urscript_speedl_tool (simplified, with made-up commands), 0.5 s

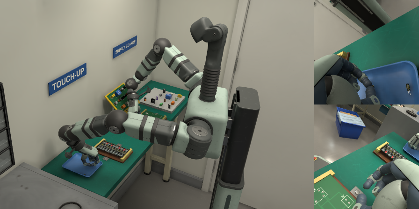R -10 990 1548, 39 92 -9, -23 0 -97, 4, tips 14 27 91, 15 51 92, 5 37 62, -8 34 55. L -211 1033 1213, 0 100 -1, -97 0 -23, 0, tips 15 -32 91, 16 -44 92, 5 -36 57, -8 -35 50. Base. Camera 1049, 4 49 87, 100 -8 0

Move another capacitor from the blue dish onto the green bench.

right: speedl(in_tool([0.000, 0.000, 0.000, 0.00, 0.00, 0.00]), a=5)
right: rq_move(241)
right: set_thumb([0.000, 0.000, 0.000])
right: set_index([0.000, 0.000, 0.000])
right: set_middle([0.000, 0.000, 0.000])
right: set_ring([0.000, 0.000, 0.000])
left: speedl(in_tool([-0.038, -0.024, -0.036, 0.01, 0.01, -0.39]), a=5)
left: rq_move(255)
left: set_thumb([0.000, 0.000, 0.000])
left: set_index([0.000, 0.000, 0.000])
left: set_middle([0.000, 0.000, 0.000])
left: set_ring([0.000, 0.000, 0.000])
set_base([0.000, 0.000, 0.000])
